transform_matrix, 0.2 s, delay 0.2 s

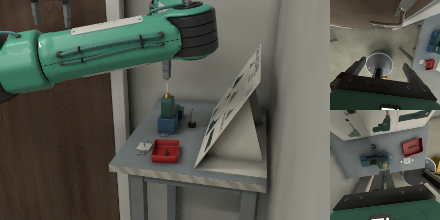R 586 -414 198, 0 0 -100, -99 -16 0, 8. L 555 -20 341, 0 0 -100, 0 -100 0, 110. Base. Camera -422 -826 529, 85 35 -38, 38 -92 -1
right matrix: 0.160 -0.987 -0.001 0.586 -0.987 -0.160 0.000 -0.414 0.000 0.001 -1.000 0.198; gripper: 0.008
left matrix: 1.000 0.000 -0.002 0.555 0.000 -1.000 0.002 -0.020 -0.002 -0.002 -1.000 0.341; gripper: 0.110
base: 0.000 0.000 0.000

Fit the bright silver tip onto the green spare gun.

right matrix: 0.160 -0.987 0.000 0.586 -0.987 -0.160 0.000 -0.414 0.000 0.000 -1.000 0.188; gripper: 0.000
left matrix: 1.000 0.000 -0.003 0.555 0.000 -1.000 0.002 -0.020 -0.003 -0.002 -1.000 0.341
